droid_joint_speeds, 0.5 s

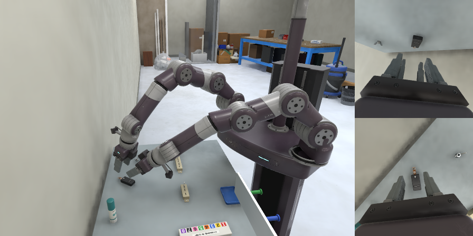R joints 9 46 13 79 -30 35 -99, 565 -335 885, 15 -31 -94, -92 -40 -1, 49. L joints -37 45 53 27 69 23 -87, 535 -272 886, 31 -70 -65, 91 41 0, 58. Torso joints 682. Base. Camera 872 458 1467, -56 -72 -41, -79 61 -1

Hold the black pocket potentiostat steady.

[0.05, 0.24, 0.03, -0.17, -0.06, -0.10, 0.05, 0.54, -0.03, 0.62, -0.39, -0.26, -0.04, 0.00, 0.05, 0.38, 0.001, 0.000, 0.000, 0.000]
